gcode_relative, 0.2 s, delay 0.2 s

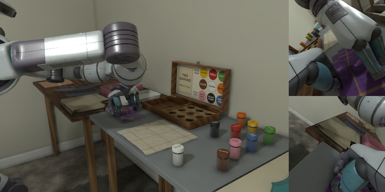R 656 -69 18, 0 1 -100, 2 100 1, 23, tips 23 42 149, 29 82 152, 6 89 152. L 775 -56 21, 8 -3 -100, -2 100 -3, 0, tips 19 -54 154, 27 -64 155, 5 -60 154. Base. Camera 23 -1224 497, 56 78 -28, 81 -59 -4

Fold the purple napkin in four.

T1 G91 G1 X0.5 Y-3.0 Z0.3 A0.0 B0.0 C0.0 S20.8
T1 M100 (thumb) -0.4 -5.6 1.7
T1 M100 (index) 0.1 3.7 0.4
